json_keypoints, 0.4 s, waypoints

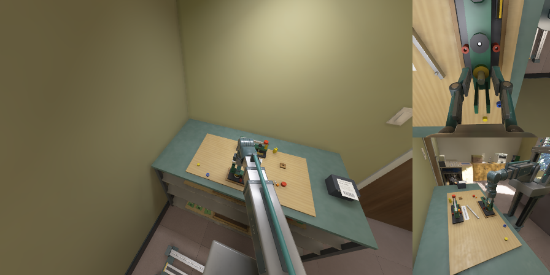R 567 194 99, 0 0 -100, -100 -1 0, 36. Base. Camera 32 201 844, 68 27 -69, 37 -93 0
{"arm": {"points": [567.1, 194.1, 219.2, 595.5, 194.2, 99.3, 539.2, 193.7, 99.1]}, "base": [0.0, 0.0, 0.000]}

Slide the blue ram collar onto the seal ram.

{"arm": {"points": [563.6, 203.0, 279.2, 593.8, 203.5, 159.2, 533.6, 203.0, 159.2]}, "base": [0.0, 0.2, 0.000]}
